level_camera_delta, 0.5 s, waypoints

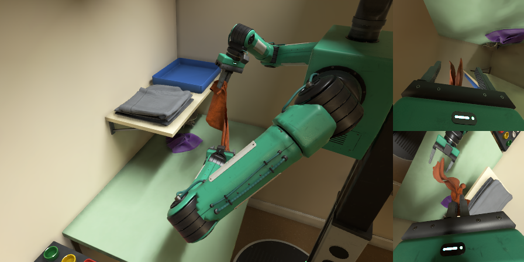R 110 439 980, -33 94 -10, -85 -34 -41, 7. L 136 730 918, 26 35 90, -96 1 27, 85. Base. Camera 953, 1 56 83, 100 -2 0

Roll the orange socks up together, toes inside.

R491500475500500500499 L500500500500500500500 B500500500
